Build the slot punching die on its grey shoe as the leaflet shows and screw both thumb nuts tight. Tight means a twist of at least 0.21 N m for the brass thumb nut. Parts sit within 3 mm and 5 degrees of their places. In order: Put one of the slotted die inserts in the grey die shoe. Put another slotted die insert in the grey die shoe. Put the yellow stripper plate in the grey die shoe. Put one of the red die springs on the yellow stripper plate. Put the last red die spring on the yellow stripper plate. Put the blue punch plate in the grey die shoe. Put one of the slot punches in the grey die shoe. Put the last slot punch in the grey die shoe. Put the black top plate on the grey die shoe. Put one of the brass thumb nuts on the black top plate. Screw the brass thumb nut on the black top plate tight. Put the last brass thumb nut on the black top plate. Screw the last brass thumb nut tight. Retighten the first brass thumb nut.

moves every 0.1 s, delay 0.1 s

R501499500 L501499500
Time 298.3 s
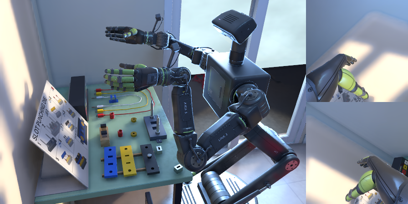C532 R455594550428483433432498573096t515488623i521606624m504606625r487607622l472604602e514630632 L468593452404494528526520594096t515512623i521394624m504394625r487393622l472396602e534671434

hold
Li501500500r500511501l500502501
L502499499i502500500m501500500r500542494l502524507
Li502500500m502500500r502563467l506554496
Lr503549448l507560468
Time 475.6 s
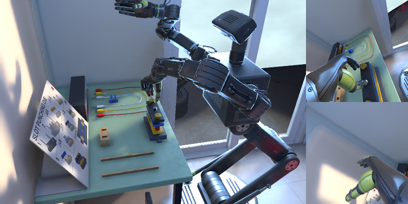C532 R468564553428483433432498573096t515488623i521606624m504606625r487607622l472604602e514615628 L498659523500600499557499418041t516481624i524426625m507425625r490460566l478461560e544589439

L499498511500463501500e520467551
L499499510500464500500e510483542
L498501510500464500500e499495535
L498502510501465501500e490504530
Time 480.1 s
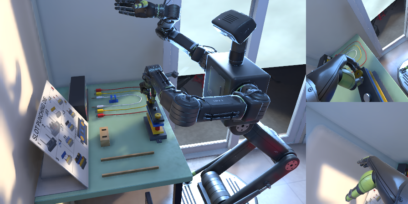C532 R467564553428483433432498573096t515488623i521606624m504606625r487607622l472604602e514614628 L496671533500600500516500401020t518471624i524436625m505438625r490460559l479461553e525624439

Lr500499498
Lt499464483l500499499
Li496520492r500499499
L501498499499506500500
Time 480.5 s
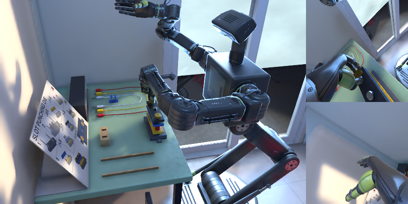C532 R468564553428483433432498573096t515488623i521606624m504606625r487607622l472604602e514614628 L496671533499600500504500400018t518470624i525437625m504438625r490459557l478459552e524629439

L501498499499519500500
L501498499500530500500t498465483i496521491m502517491r499498499l500499499
L501498499500534500500
L501498499500530500500
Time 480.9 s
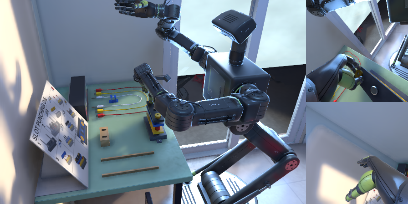C532 R468564553428483433432498573096t515488623i521606624m504606625r487607622l472604602e514614628 L496671533500600500473500404019t519470624i523436625m504438625r490457556l478458551e522633444

L501498499500517501500
Lt496465483
hold
L502498499500500500500
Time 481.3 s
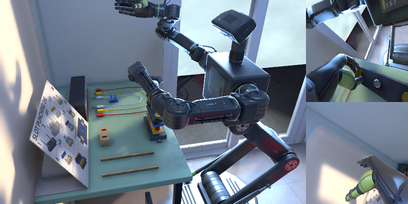C532 R468564553428483433432498573096t515488623i521606624m504606625r487607622l472604602e514614628 L496671533499600500454500411019t519470624i523436625m505438625r490457556l478458551e519636450

L501498499500506500500
L501498498500519500500e495498519
L501498498500530500500t495465483
L501498499499535500500e495494535
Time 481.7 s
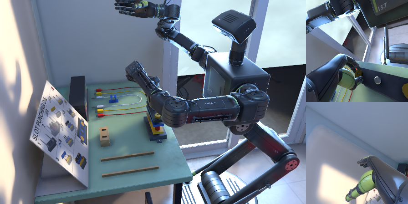C532 R468564553428483433432498573096t515488623i521606624m504606625r487607622l472604602e514614628 L496671533499600500439500421019t518470623i523435625m505437625r490457556l478458551e519636453

L501498499500530500500e497488530
L501498498500516501500t494465484
L501498498500505501500
hold
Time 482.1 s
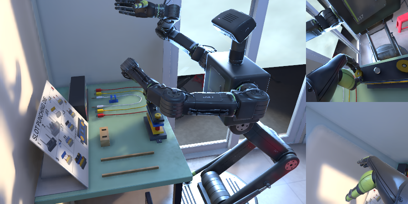C532 R468564553428483433432498573096t515488623i521606624m504606625r487607622l472604602e514614628 L496671533499600500416499445019t517470623i523435625m505437625r490457556l478458551e517633464

hold
L501498499500514500500e500491516
L501498499500527500500
L501498499499533501500e501487537
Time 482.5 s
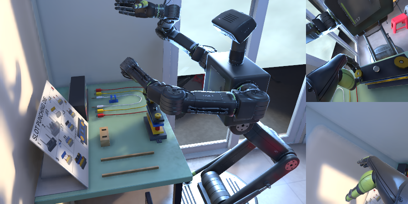C532 R468564553428483433432498573096t515488623i521606624m504606625r487607622l472604602e514614628 L496671533500600500410500457019t515470624i523435625m505437625r490457556l478458551e517632466

L501498499500533501500e503488534
L500498498500533501500e504488534
L500498498500530500500e506485531
L500498498500520500500
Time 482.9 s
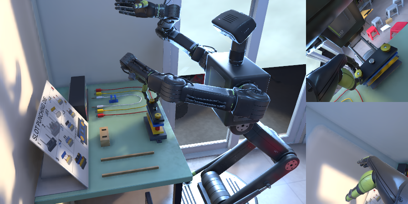C532 R468564553428483433432498573096t515488623i521606624m504606625r487607622l472604602e514614627 L496671533499600500400499503019t515470624i523435625m505437625r490457556l478458551e518627480

hold
hold
hold
L501499498t498474490i498518494m501514494
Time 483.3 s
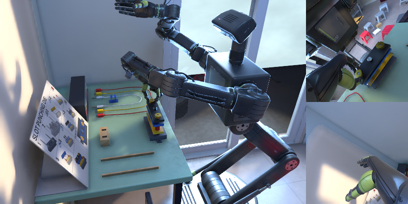C532 R468564553428483433432498573096t515488623i521606624m504606625r487607622l472604602e514614627 L496671533500600500401500514019t515470624i523435625m505437625r490457556l478458551e519624484

L501500498t498491497i500506498m501505498
L500499498t500501500i500499500m500499500
L500498497t499503500i499497500m500497500
L501496497t499505500i499495500m500495500e502494501
L501493498500500501500t499516500i499485500m501485500r500502504l501502504e502491503
L501485500t500513500i500489500m502484499r500501504l500501503e505484506
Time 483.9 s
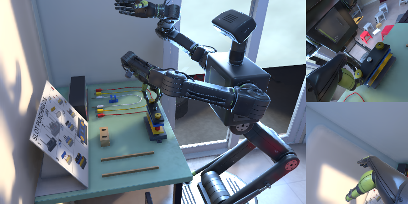C532 R468564553428483433432498573096t515488623i521606624m504606625r487607622l472604602e514614627 L495670533500600500401500515027t515474624i523431626m504432625r490457556l478458551e519623484

L501476500500499501500i501494500m501491500r500502507l501502505e507477508
L500469495501495503500t500502501m501499500r500501504e505478495
L498467489503491505500r500500503l500500502e501486480
L496472485504488507500r500500502l500500502e499491471
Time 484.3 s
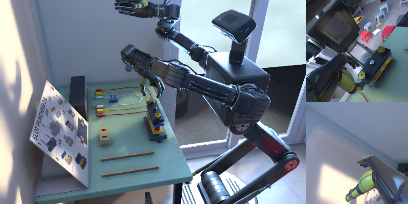C532 R468563553428483433432498573096t515488623i521606624m504606625r487607622l472604602e514614628 L495661532497600500401497512052t515486624i524420626m506419625r490459562l478461556e521615484

L495480484505487508500m500501500r500500502
L495484485505486508500r500500502
L496484485506486507500r500500502l501500502
L496485486506486507500
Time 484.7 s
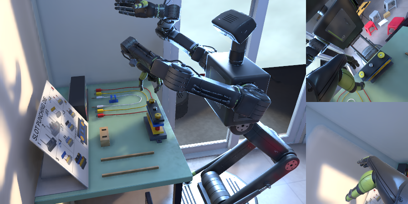C532 R467564553428483433432498573096t515488623i521606624m504606625r487607622l472604602e514614628 L492652526485599505401486493051t515486625i524420626m506421625r490459565l478461558e522610471

L496486486506488507500r500501501
L496488487505490505500
L497489489505491504500e507493480
L498492492504492504500
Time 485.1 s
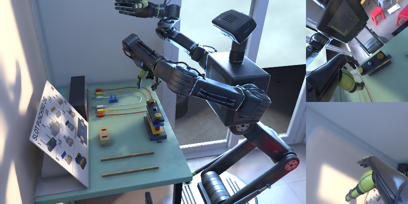C532 R468564553428483433432498573096t515488623i521606624m504606625r487607622l472604602e514614628 L490646521474596510406478473051t515486625i524420626m506421625r490460566l479461559e524607458

L499493493503494503500
L500496496502497502500
hold
L501499499
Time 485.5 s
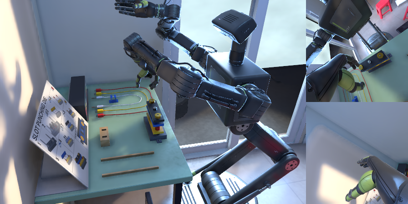C532 R468564553428483433432498573096t515488623i521606624m504606625r487607622l472604602e514614628 L488643518469594512410475464051t515486625i524420626m506421625r490460566l479461559e526605452

hold
hold
hold
hold
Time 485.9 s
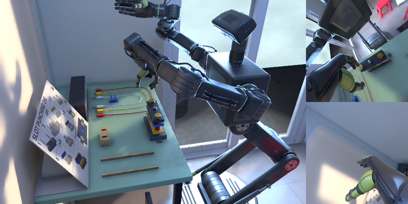C532 R468564553428483433432498573096t515488623i521606624m504606625r487607622l472604602e514614628 L488643518469594512410475464051t515486625i524420626m506421625r490460566l479461559e527605452

hold
hold
hold
hold
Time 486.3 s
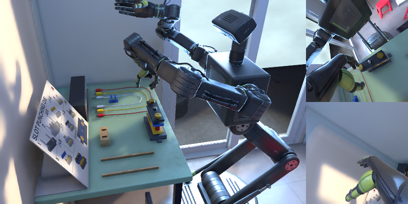C532 R468564553428483433432498573096t515488623i521606624m504606625r487607622l472604602e514614628 L488643518469594512410475464051t515486625i524420626m506421625r490460566l479461559e527605452

done
